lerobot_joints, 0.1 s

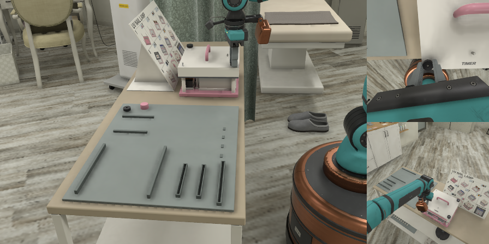R joints -23 -9 116 0 73 168, 510 193 136, 0 0 -100, 58 -81 0, 24. Camera -35 1363 610, 48 -73 -48, -85 -53 -5
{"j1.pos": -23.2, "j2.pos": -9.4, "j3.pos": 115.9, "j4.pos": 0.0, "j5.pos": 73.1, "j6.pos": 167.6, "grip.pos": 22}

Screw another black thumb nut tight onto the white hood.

{"j1.pos": -23.0, "j2.pos": -9.3, "j3.pos": 115.8, "j4.pos": 0.4, "j5.pos": 73.3, "j6.pos": 167.9, "grip.pos": 0}
